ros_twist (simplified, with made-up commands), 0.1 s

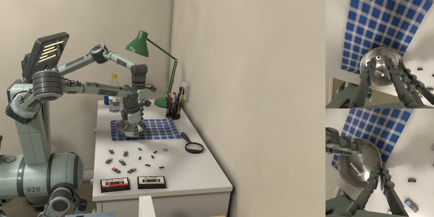R 543 -188 41, 15 40 -91, 24 -90 -36, 4. L 561 -100 73, -1 4 -100, 53 -85 -4, 24. Camera 417 -1418 641, 18 91 -36, 98 -18 5

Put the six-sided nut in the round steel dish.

right_twist: {linear: {x: 0.000, y: 0.000, z: 0.000}, angular: {x: 0.00, y: 0.00, z: 0.00}}
right_gripper: {position: 0.000}
left_twist: {linear: {x: 0.097, y: -0.035, z: 0.019}, angular: {x: -0.26, y: 0.06, z: 0.62}}
left_gripper: {position: 0.033}
